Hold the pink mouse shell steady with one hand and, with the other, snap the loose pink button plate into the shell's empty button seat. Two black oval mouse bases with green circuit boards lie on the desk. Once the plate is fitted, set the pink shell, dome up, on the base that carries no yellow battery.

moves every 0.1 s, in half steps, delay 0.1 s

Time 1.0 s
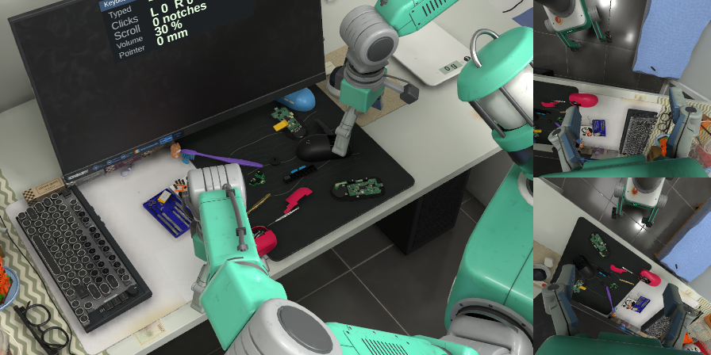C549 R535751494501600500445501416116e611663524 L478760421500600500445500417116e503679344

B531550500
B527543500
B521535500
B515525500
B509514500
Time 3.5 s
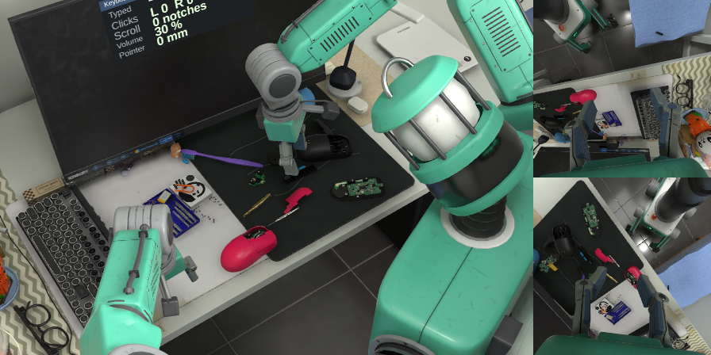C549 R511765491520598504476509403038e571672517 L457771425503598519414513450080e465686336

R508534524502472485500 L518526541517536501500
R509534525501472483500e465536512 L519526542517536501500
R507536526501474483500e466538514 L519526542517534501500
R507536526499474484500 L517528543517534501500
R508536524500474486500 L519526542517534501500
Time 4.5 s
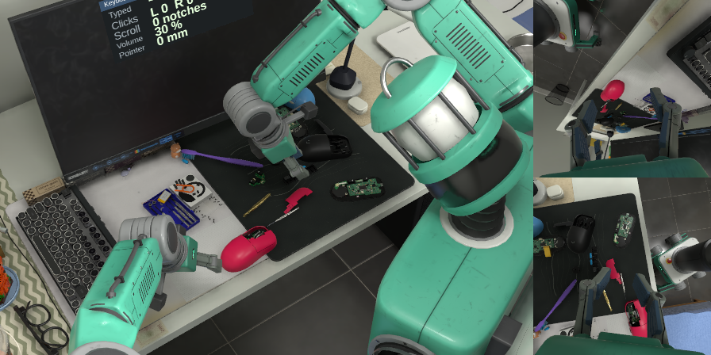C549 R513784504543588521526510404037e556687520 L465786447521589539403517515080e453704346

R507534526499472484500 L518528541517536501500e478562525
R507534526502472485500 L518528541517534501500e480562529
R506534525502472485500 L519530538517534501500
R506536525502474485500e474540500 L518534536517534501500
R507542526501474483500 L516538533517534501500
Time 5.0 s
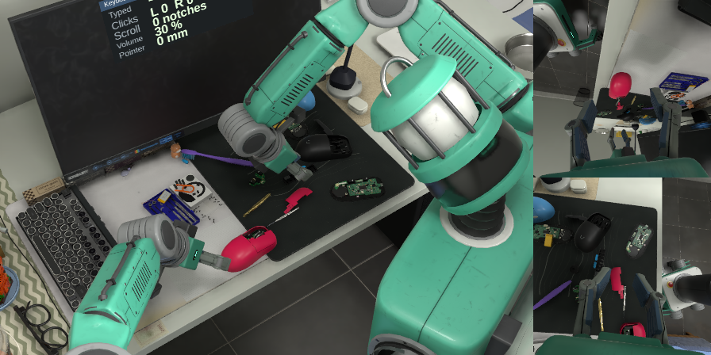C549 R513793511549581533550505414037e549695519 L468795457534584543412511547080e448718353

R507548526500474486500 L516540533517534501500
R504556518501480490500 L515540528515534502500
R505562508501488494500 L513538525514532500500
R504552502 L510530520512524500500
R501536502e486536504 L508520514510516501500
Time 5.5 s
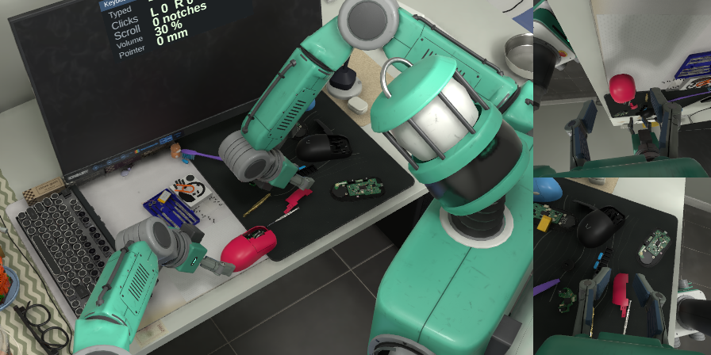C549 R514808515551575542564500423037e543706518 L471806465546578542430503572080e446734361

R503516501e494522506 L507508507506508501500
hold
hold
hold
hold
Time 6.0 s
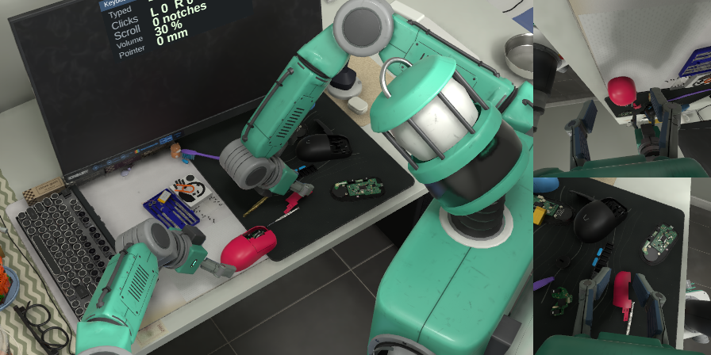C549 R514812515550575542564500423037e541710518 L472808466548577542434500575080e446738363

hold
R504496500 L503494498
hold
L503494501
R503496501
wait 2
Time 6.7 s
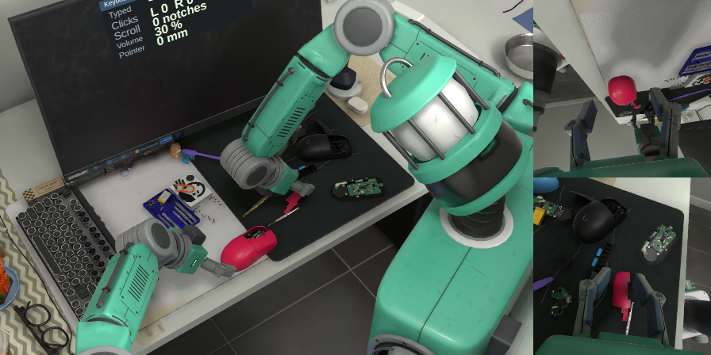C549 R514811515550576542564500423037e542709518 L472807466548577542434500575080e446738363

hold
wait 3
R507510500499500498500 L514512508
R512522500 L524528516499502503500
R510526501 L532536520
R507518500 L530532522
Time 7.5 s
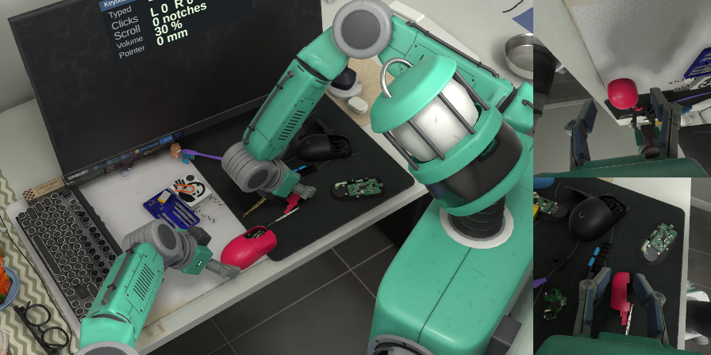C549 R516814515551575542564499423037e541711518 L475811468548577542435500576080e446739365

R504514500 L527528516
R504512500 L519520512
R503508501
L504500502
hold
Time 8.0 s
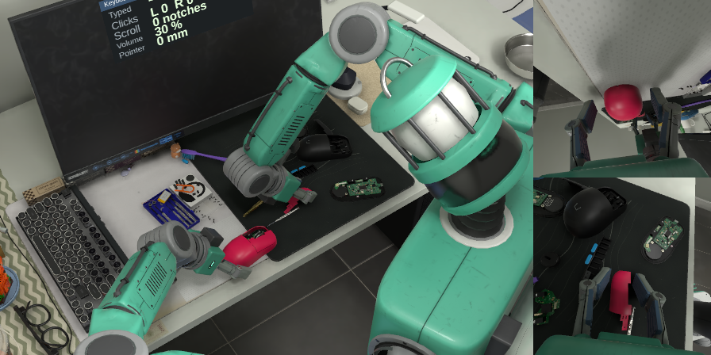C549 R516817515551575542564500423037e540713518 L479817471548577542435500576080e447742371

R503502501500500500490 L503498501500500500469
R503502501500500500490
R503502501498500501490
hold
R503502501498500501490
hold
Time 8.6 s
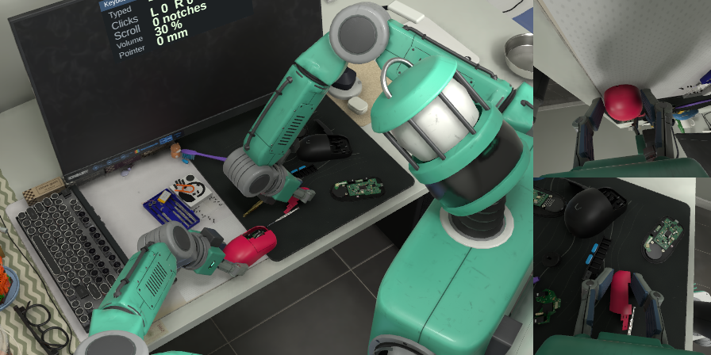C549 R516817515551575542564500423029e540713518 L479817471548577542435499576054e447742371

hold
R504502500500500500496 L503498501500500500493
L503498501500500500504
hold
hold
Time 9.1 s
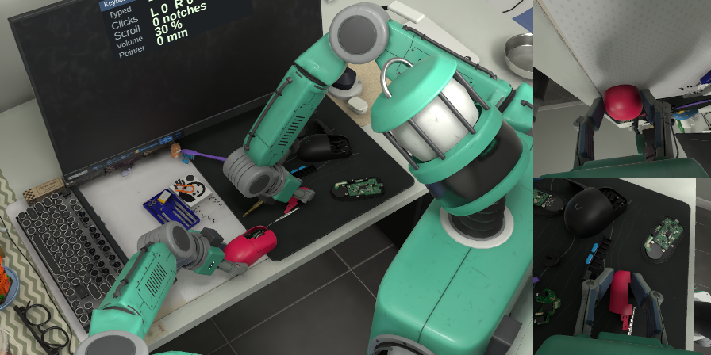C549 R516818515551575542564500423028e540713518 L479817471548577542435500576054e447742371

hold
hold
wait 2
R504478500
R500456496499502498500
R486444478494504494500e502486496
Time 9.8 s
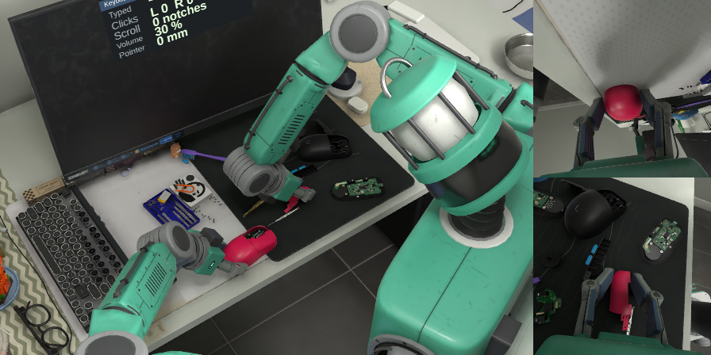C549 R516815515551575542564500423028e540712518 L479817471548577542435500576054e447742371

R470452455490508487500e486512485 Le499510503
R456466436487510482500e470538471
R448480427487512482500
R450494435490510487500
R456504447495506491500
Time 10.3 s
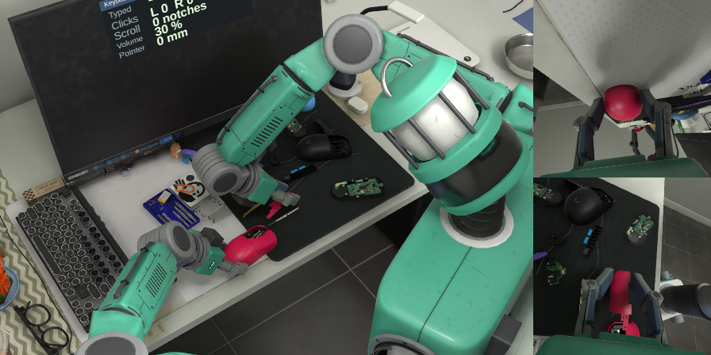C549 R507806503561572532558487420028e537715512 L479817471548577542435500576054e447743371

R465510463
R473510472
R486506485
hold
R503498501
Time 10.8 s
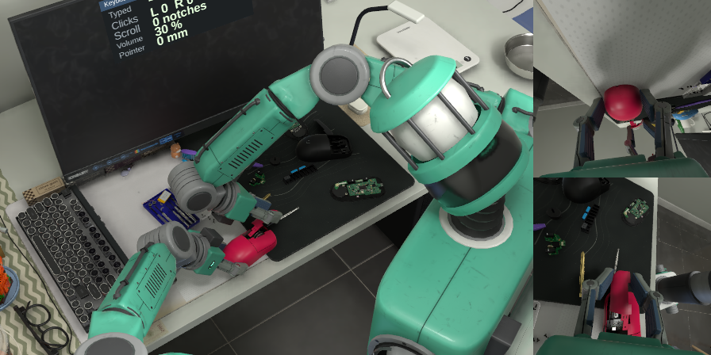C549 R498809494565570529555483418028e531723503 L479817471548577542435500576054e447743371

hold
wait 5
R500502500496500498500
R497508499492500495500
R495510496493500497500
R493508493494500501500
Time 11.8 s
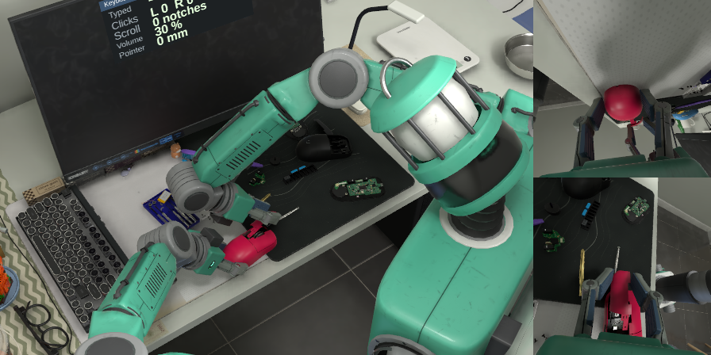C549 R498810494566570527555479419028e530725503 L479817471548577542435500576054e447743371

R492506491494500506500
R491506489494502509500
R489504490495502508500
R491502489496504505500
R491502489
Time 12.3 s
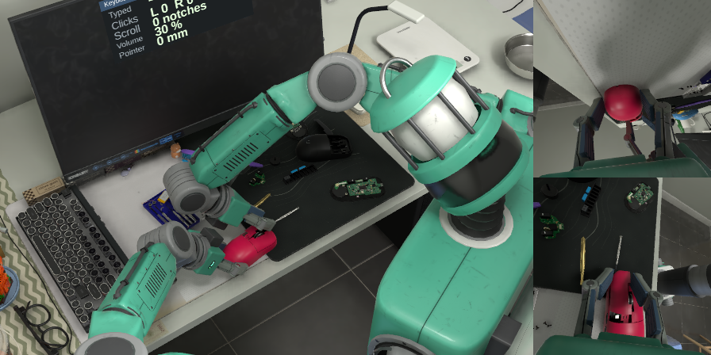C549 R495812491564574523555477419028e530727502 L479817471548577542435500576054e447743371

R493502493
R498500497498500501500
R502498499498500501510
R503496501498500501504
hold
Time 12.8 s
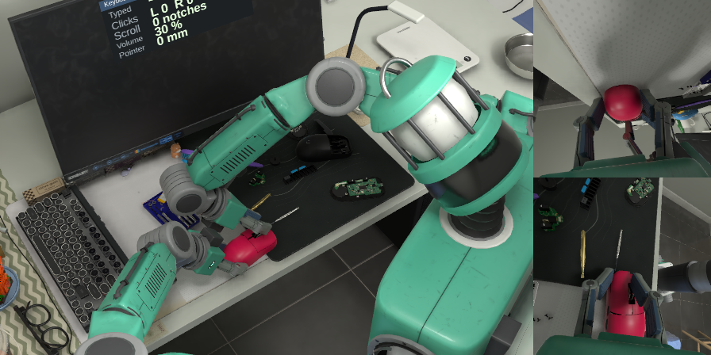C549 R493813490563575521554477419028e529729501 L479817471548577542435500576054e447743371

hold
hold
hold
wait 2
R496488505
R489478509
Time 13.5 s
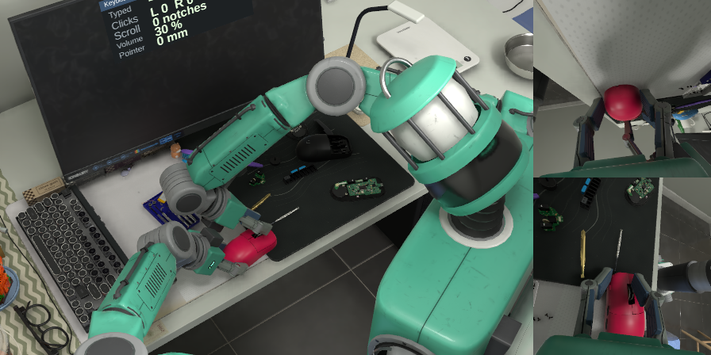C549 R493813490563575521554477419033e529729501 L479817471548577542435500576054e447743371

R481482514
R477496516
R484510512
R496514505
R503514501
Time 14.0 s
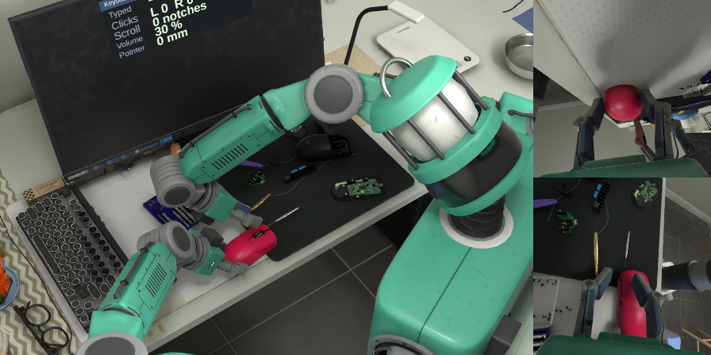C549 R488811492563575520554476419033e528732499 L479817471548577542435500576054e447743371

R503510501e496524498
R504508502
R504504502501500502500
R506492501
R507478500
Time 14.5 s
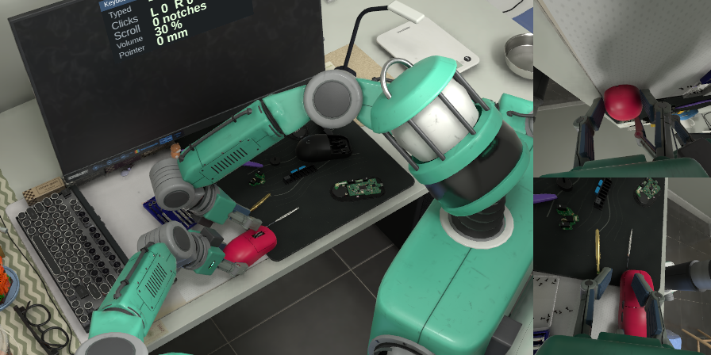C549 R488813492563575520554476419033e528734499 L479817471548577542434500576054e447743371

R518466498
R531462497
R534470498
R528478499
R517488497
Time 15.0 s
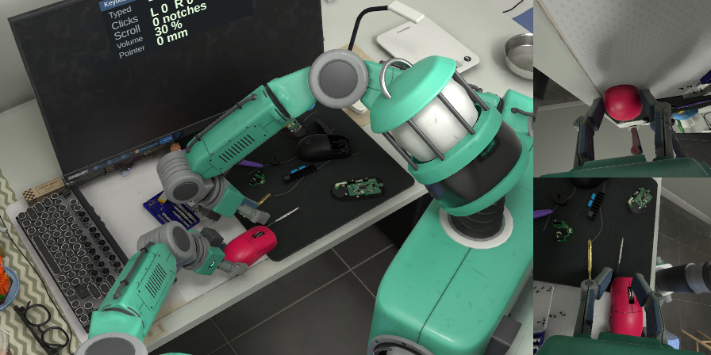C549 R493807492563575521554477419033e531725503 L479817471548577542435500576054e447743371

hold
hold
hold
R518484510499500503540
R539470521497498507540e527458544 L503496501
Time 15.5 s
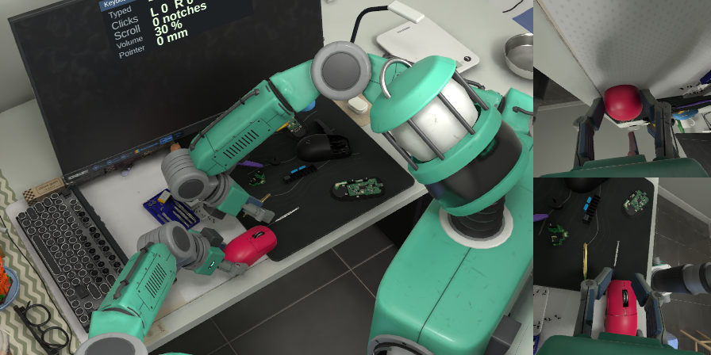C549 R494805492563575521554477419033e531723504 L479817471548577542435500576054e447743371

R559454531496496512540e548432567 L503486501
R573448537493496516540 L503474501
R581444544492496517540 L503464501
R586448548492496517540 L505462504
R588460554492496517540e597440576 L510466513500504500500
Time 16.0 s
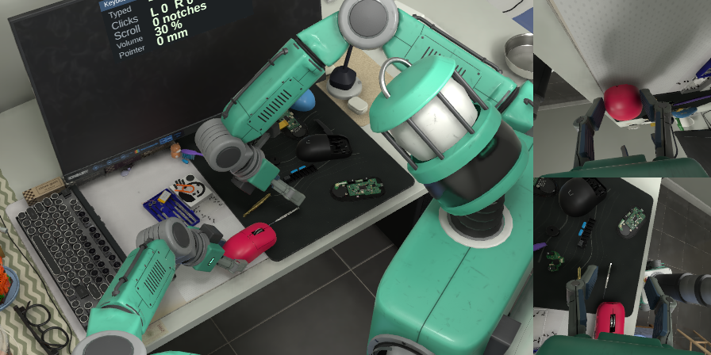C549 R507797499555581520558479421071e545704520 L479814471548577542435500576054e447740370

R587472561493496519528e603456579 L518474522498510501500
R587484568491496520500e608470576 L529484536498514501500
R587490568491496520500e615478572 L539490548501518502500
R589494567491496520500e624488567 L545496554501522502500
R588494566493496519500e631498563 L546496559501524502500
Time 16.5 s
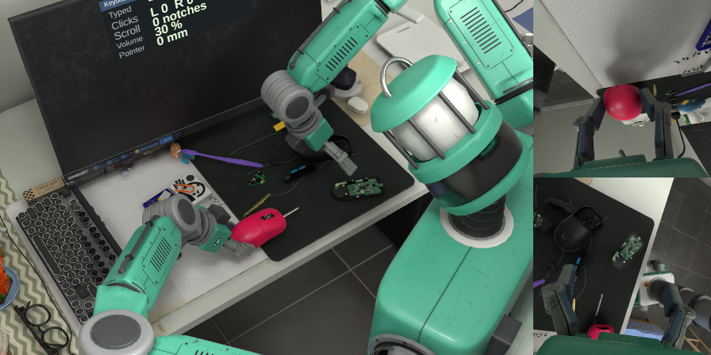C549 R530789516538591515565484426116e573692540 L484808478551578537442500581054e448739379

R586494567493496519500e638508556 L546498559499524503500
R586492567493496519500e648520549 L546498559501522502500
R586492567493494519500e657532541 L547496558501522502500
R587494564493494519500e664550533 L547498558500524500500
R585492565493496519500e668570521 L546496559501524502500
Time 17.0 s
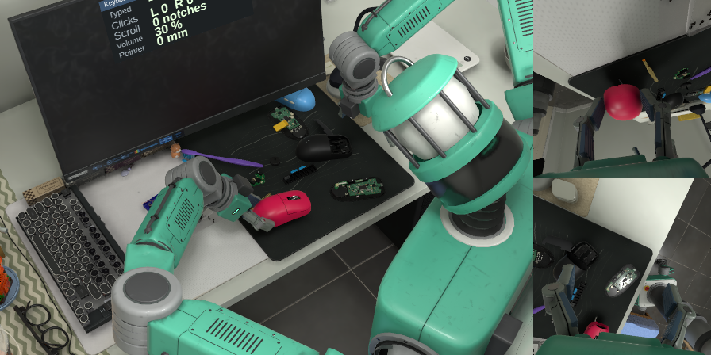C549 R552788534521597508570491430116e611695555 L495808494557579525460499592054e456743399

R584492563493496519500e670592508 L544498553501522502500
R574492555493496516500e650614499 L536496543501518502500
R566492549497496514500 L528496534501514502500
R553494540497496511500 L520498525500512500500
R542496530497498507500 L516496518500508500500
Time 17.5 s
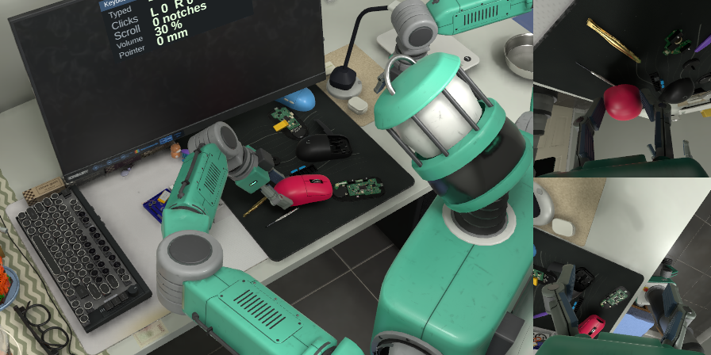C549 R572787550504600501574498433116e653722557 L505808508559579514478499598054e469747416

R529496520499500503500e528600488 L512496511500506500500
hold
R507494500
hold
hold
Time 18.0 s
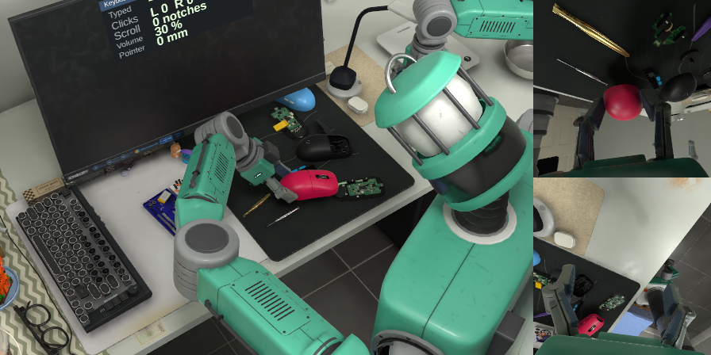C549 R577787555499600500575501434116e661745554 L508808511560579511483499599054e474747421

hold
hold
R501496497
L500496496
hold
hold
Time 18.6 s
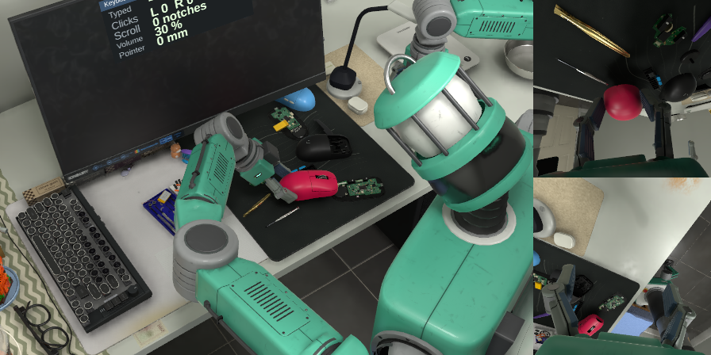C549 R578787555500600500575500434116e661744555 L507808511560579511483499599054e474747421

hold
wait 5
L524500501
L553502505
L582506510
L593508513e536512527
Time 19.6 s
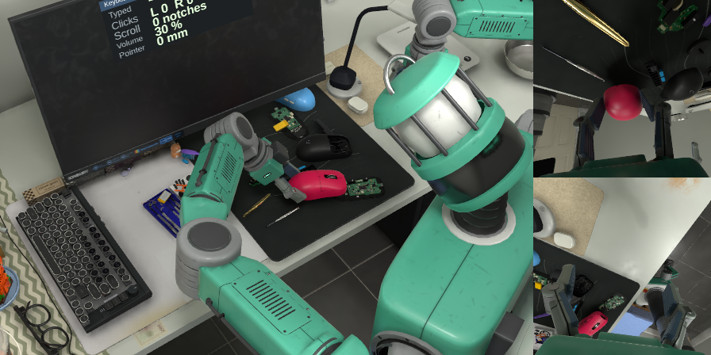C549 R578787555500600500575500434116e661744555 L514809512560579511483499599054e475747422

L592510511502498499500
L578512508
L555514506502500499500
L533516503
L514516500
